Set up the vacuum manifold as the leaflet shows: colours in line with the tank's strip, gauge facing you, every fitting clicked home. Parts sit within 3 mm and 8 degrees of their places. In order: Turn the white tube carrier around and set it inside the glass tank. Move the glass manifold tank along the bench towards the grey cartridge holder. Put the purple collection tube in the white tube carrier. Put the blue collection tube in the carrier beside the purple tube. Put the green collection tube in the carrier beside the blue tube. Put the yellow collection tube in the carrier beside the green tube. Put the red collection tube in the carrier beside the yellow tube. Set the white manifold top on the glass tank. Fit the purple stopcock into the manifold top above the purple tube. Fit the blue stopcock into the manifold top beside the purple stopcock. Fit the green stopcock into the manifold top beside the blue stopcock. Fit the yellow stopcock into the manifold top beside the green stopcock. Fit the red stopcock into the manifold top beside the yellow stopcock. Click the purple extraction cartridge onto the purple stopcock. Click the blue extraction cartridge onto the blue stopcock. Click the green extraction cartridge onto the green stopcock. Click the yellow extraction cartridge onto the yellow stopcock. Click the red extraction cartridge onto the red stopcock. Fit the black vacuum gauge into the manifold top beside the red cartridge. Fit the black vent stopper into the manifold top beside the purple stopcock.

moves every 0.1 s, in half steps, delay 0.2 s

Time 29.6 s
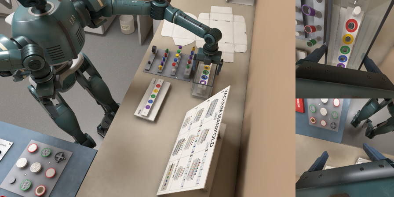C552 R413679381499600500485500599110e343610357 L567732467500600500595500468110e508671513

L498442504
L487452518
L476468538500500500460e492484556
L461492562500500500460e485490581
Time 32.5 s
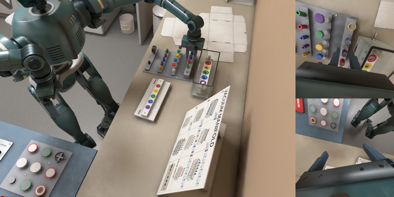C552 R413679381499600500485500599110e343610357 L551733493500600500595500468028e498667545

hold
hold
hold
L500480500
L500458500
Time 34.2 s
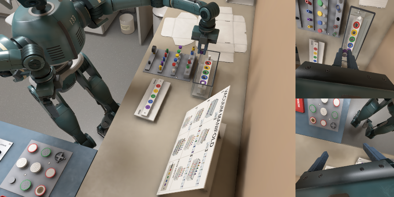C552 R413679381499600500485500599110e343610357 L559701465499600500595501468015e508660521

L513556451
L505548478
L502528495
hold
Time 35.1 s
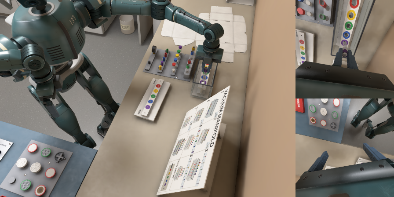C552 R413679381499600500485500599110e343610357 L562713450500600500595500468015e510664503

L500542500
L500552500e500514496
L500558500
L500548500
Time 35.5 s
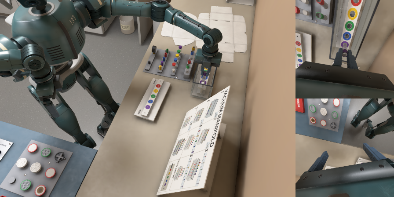C552 R413679381499600500485500599110e343611357 L562721450500600500595500468015e509668504

L500532500
L500514500
hold
hold
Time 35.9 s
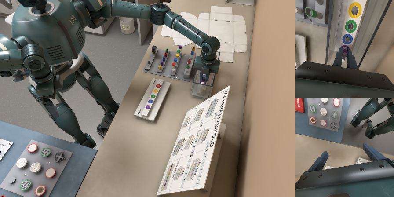C552 R413679381499600500485500599110e343610357 L562730450500600500595500468015e509671503

L500502500500500500512
hold
hold
L500498500
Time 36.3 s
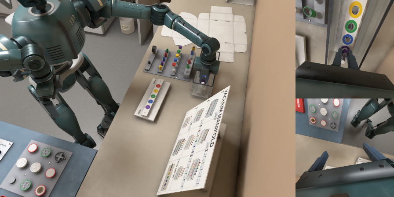C552 R413679381499600500485500599110e343610357 L562731450500600500595500468022e509671503

hold
hold
L500494500
L500478500
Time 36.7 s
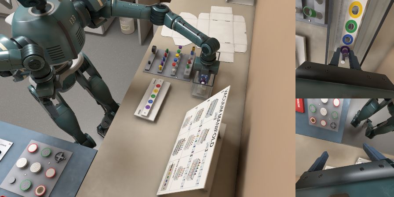C552 R413679381499600500485500599110e343610357 L562731450500600500595500468027e509671503

L501462503
L498454519
L493456541
L489464569
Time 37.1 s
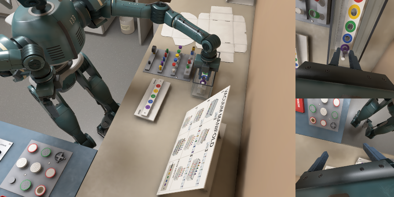C552 R413679381499600500485500599110e343610357 L562726451500600500595500468027e509670504

L487474593
L485484603
L484490605
L484494605
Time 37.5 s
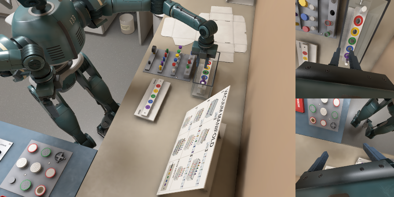C552 R413679381499600500485499599110e343610357 L560718467501600500595499468027e508667519

L486500605
L485508603
L485518596
L489528568
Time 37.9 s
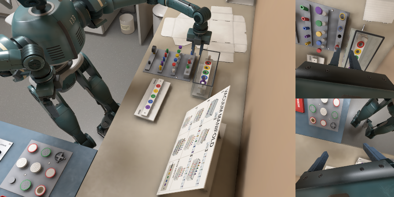C552 R413679381499600500485499599110e343610357 L556718489501600500595499468027e502665538

L494532537
L498522514501500503500
hold
hold
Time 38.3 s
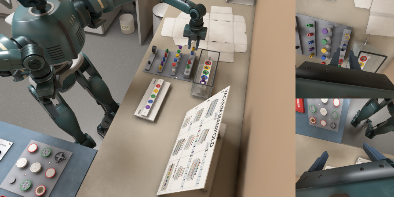C552 R413679381499600500485499599110e343610357 L554723501500600500595500468027e496665549

hold
L500520500
L500540500
L500546500e502504496
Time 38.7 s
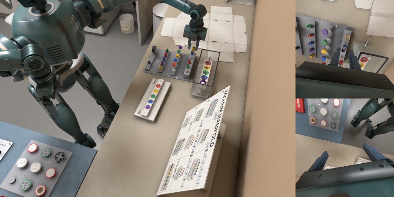C552 R413679381499600500485500599110e343610357 L554724502500600500595500468027e496665549

L500536500e501500498
L500520500
hold
L500500500
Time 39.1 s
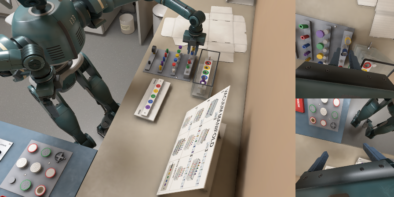C552 R413679381499600500485500599110e343610357 L554732502500600500595501468027e496666548

L500500500500500500484
hold
hold
hold
hold
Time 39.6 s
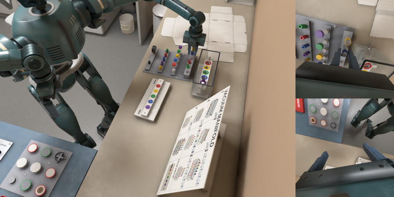C552 R413679381499600500485500599110e343610357 L554733502500600500595501468018e497666548

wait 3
L500480500
L500460500
L500444500
L501434498
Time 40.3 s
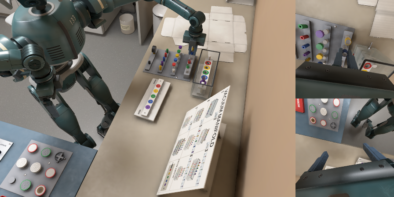C552 R413679381499600500485500599110e343610357 L554731502500600500595501468015e496666548

L503418488
L506408476
L512414455
L517430433
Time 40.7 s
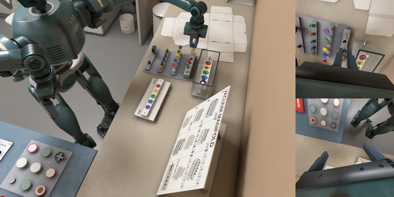C552 R413679381499600500485500599110e343610357 L554717501500600500595500468015e496663548

L521460415
L524486403501500498500
L525508400e533494412
L525520400e525498410
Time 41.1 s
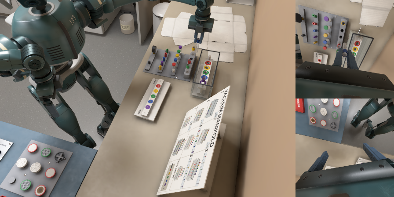C552 R413679381499600500485500599110e343610357 L557702488499600500595501468015e503661537

L523530405
L520540417
L515542443
L507538470
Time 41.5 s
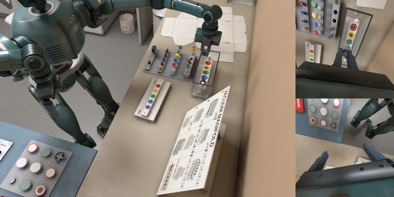C552 R413679381499600500485500599110e343610357 L563706467499600500595501468015e509662517

L504522491
L501508498
L500500500
hold
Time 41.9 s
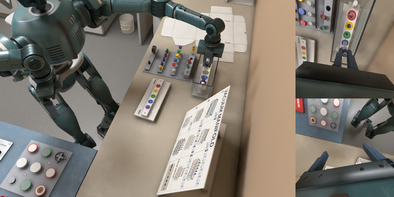C552 R413679381499600500485500599110e343610357 L565713458500600500595500468015e510664509

L500502500
L500514500
L500526500
L500536500
L500542500
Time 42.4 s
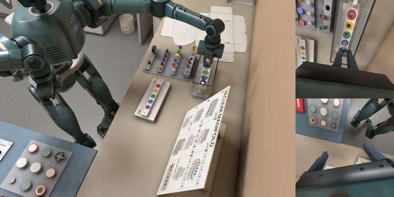C552 R413679381499600500485500599110e343610357 L565714458500600500595500468015e510665509

L500552500
L500558500
L500548500
L500532500
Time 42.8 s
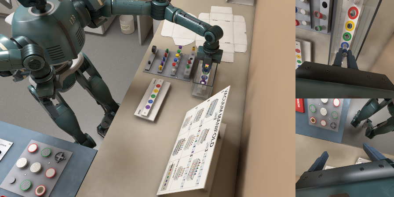C552 R413679381499600500485500599110e343610357 L565723458500600500595500468015e509669508

hold
L499504502
L500500500
hold
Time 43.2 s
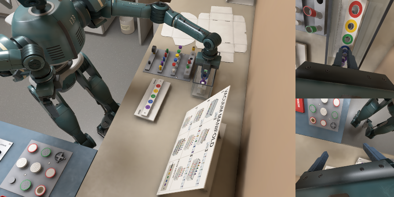C552 R413679381499600500485500599110e343610357 L565731458500600500595500468015e509672508

L500500500500500500512
hold
hold
hold
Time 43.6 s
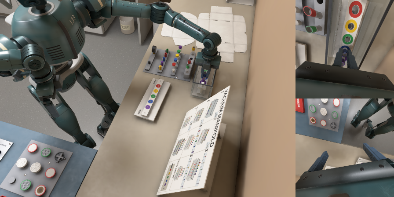C552 R413679381499600500485500599110e343610357 L565731458500600500595500468015e509672508

hold
L500498500
L500494500
L500478500
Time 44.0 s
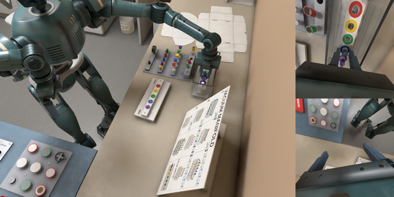C552 R413679381499600500485500599110e343610357 L565731458500600500595500468027e509672508

L497462501
L488450512e503474528
L473448525
L452458544
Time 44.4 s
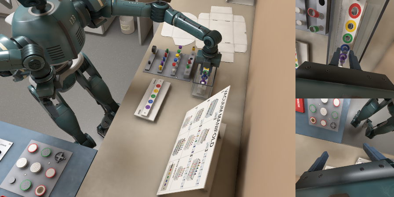C552 R413679381499600500485500599110e343610357 L565727458500600500595500468027e509670509

L434474560
L429498565499500502500
L434514558
L456528539
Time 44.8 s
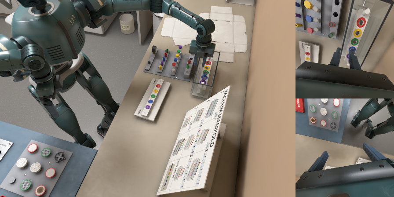C552 R413679381499600500485499599110e343610357 L555718467501600500595499468027e507667524

L478534521
L492524507
hold
L500502500
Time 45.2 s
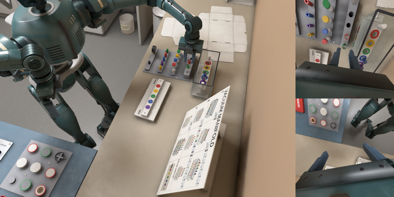C552 R413679381499600500485499599110e343610357 L546722476500600500595500468027e502668537

hold
hold
hold
L500520500
L502538501
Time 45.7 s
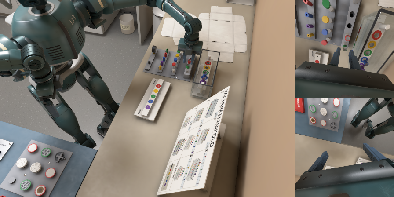C552 R413679381499600500485500599110e343610357 L546724476500600500595500468027e502668537

L502544501
L502536501
L500520500
hold
